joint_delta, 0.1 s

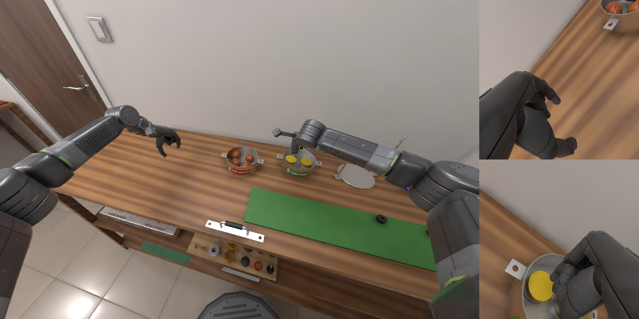R joints 82 48 -83 90 41 -70 70, 625 -304 83, 12 -6 -99, 93 -34 13, 0, tips 22 44 81, 17 48 125, 6 44 74, -10 40 67, -22 39 60. L joints 85 34 -78 55 95 -58 -25, 671 227 98, 0 0 -100, -76 65 0, 35, tips 15 -12 124, 15 -81 125, 6 -43 74, -10 -40 66, -21 -39 60. Torso joints 264. Base. Head -6 39. Camera 111 -9 539, 73 -8 -68, -10 -99 1

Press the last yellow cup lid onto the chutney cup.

R464518491547389523580500t500500500i500499500m500500500r500500500l500500500 L500500500499500500500501t500500500i500500500m500500499r500500500l500500500 B500500500 E500500
